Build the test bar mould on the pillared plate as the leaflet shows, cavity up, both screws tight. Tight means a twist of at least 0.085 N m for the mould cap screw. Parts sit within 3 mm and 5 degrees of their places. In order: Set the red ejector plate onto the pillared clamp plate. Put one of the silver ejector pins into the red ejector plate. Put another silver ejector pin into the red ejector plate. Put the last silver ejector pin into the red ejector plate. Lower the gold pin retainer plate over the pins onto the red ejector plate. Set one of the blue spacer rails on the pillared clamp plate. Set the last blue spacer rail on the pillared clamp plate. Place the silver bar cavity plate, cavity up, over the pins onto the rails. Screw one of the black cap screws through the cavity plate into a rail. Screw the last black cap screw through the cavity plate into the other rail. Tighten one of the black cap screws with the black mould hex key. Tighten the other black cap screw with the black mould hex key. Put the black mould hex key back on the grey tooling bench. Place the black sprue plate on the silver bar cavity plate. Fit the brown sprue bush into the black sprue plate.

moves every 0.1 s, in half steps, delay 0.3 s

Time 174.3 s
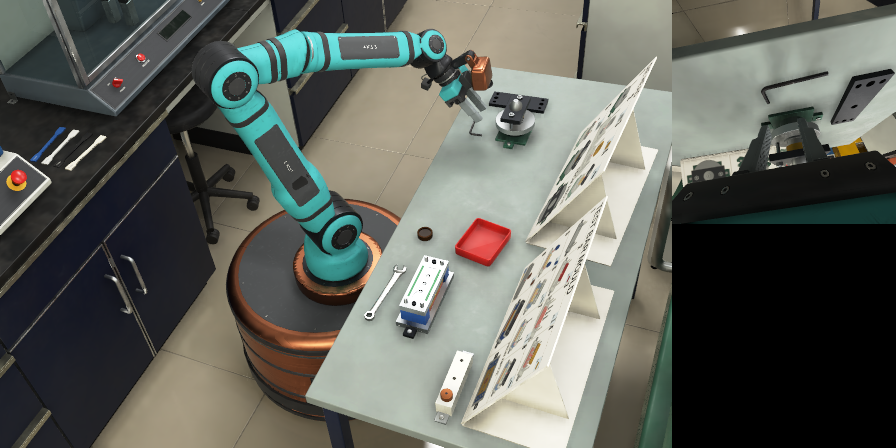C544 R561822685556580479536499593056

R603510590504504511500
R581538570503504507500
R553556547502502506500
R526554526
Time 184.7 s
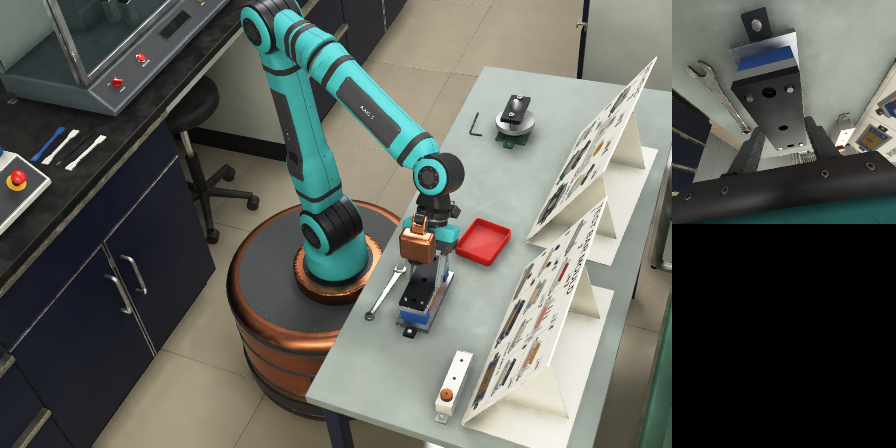C544 R509823540479586454591500458065

hold
R498484501
R498470496
R501458473504496498500
R504454446509494496475
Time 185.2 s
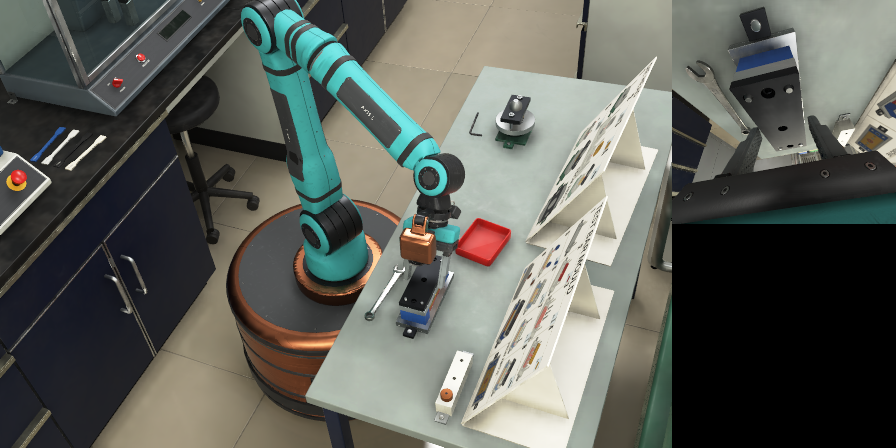C544 R509823540478586454591501458065

R509458404515488493500
R511466372518486492500
R513478351520484491500
R513486342522484491500
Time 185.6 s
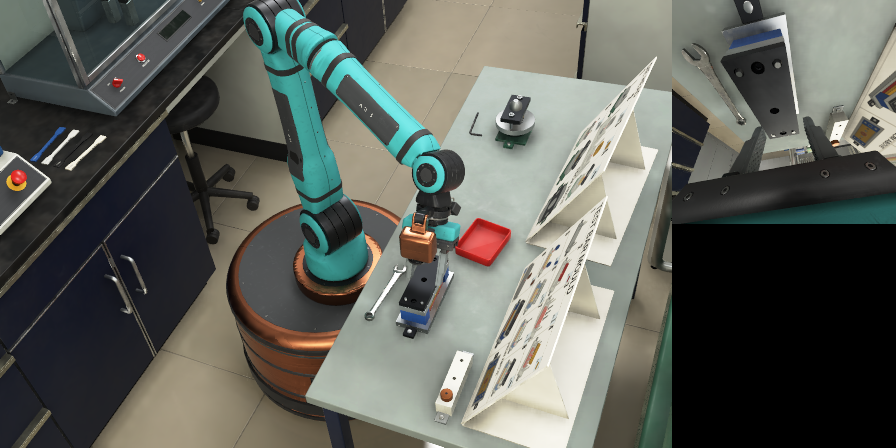C544 R509816533481588457592501461040

R513494339522482492500
R513502341523482492500
R512510345521482493500
R513518355521484494500
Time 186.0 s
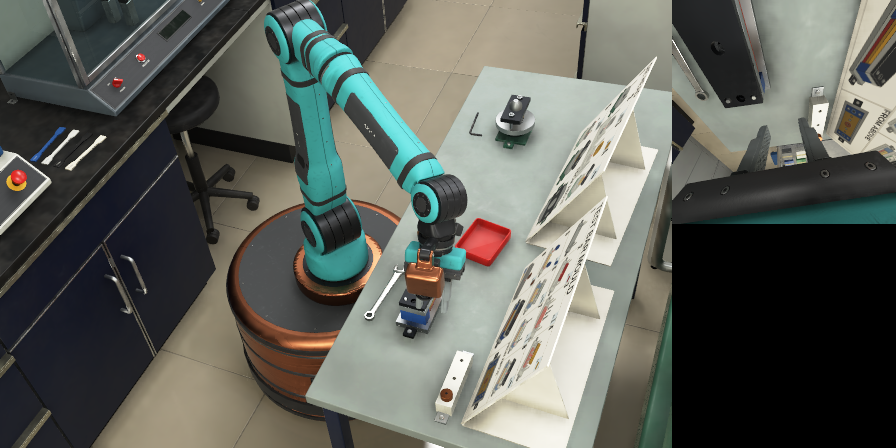C544 R512813507489594468595501470040

R509524376517486495500
R508530402514490497500
R505530436508494498500
R503526465504496497500
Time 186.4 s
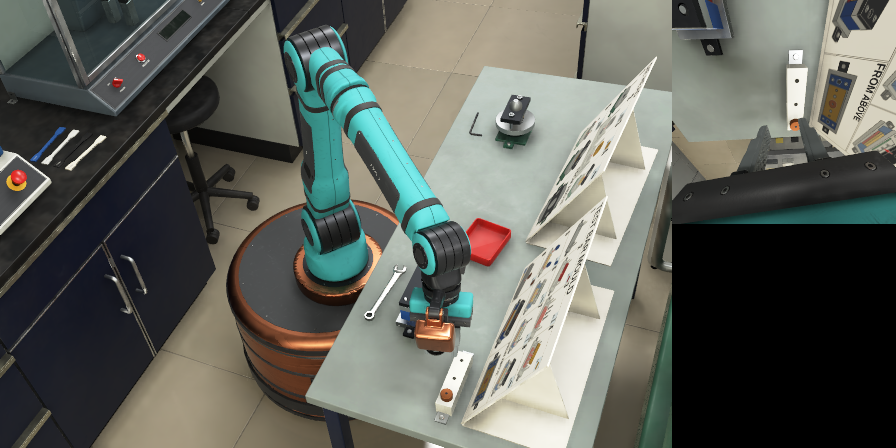C544 R514816483495598480598500479040

R501516486
hold
R500500500500500500500
hold
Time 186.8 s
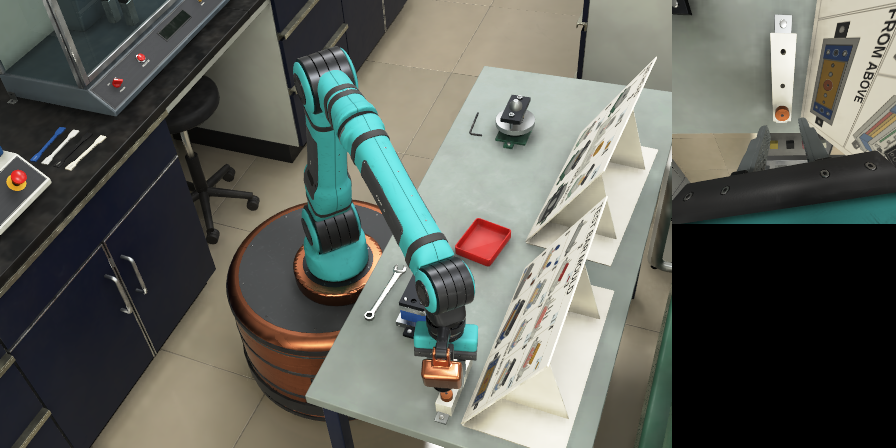C544 R515821474497599483598500482040

hold
hold
hold
hold
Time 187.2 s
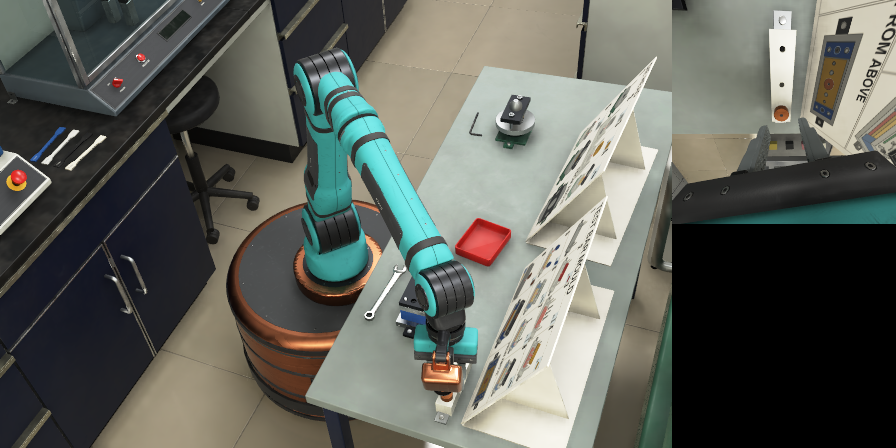C544 R515821473497599484598500482040

hold
R501496504
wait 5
R499504504
R497512505
R497524505
R496532503
R496536503
